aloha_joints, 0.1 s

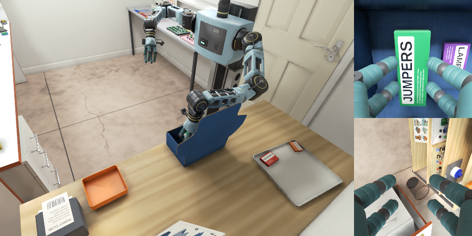R joints 86 101 -89 140 97 -53 -37, 380 -241 952, 35 45 -82, 18 83 53, 40, tips 19 -28 131, 19 28 131, -19 27 131, -19 -28 131. L joints 57 44 -50 70 63 -96 9, 558 346 846, -1 0 -100, -99 14 1, 32, tips 18 23 130, 19 -25 131, -19 -25 131, -19 24 130. Torso joints 659. Base. Camera 1030 749 1513, -51 -55 -66, -76 64 5
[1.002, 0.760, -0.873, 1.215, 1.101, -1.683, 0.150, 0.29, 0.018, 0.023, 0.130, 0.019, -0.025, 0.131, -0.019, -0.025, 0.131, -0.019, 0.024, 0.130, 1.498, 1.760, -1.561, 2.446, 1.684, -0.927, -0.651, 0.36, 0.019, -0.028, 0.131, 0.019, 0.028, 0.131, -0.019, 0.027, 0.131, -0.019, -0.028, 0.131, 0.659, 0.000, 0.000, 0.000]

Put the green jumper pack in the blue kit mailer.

[0.953, 0.748, -0.884, 1.191, 1.075, -1.606, 0.140, 0.16, 0.018, 0.000, 0.120, 0.019, 0.014, 0.111, -0.019, 0.014, 0.110, -0.019, -0.013, 0.111, 1.497, 1.760, -1.562, 2.445, 1.685, -0.927, -0.653, 0.36, 0.019, -0.028, 0.131, 0.019, 0.028, 0.131, -0.019, 0.028, 0.131, -0.019, -0.028, 0.131, 0.659, 0.000, 0.000, 0.000]
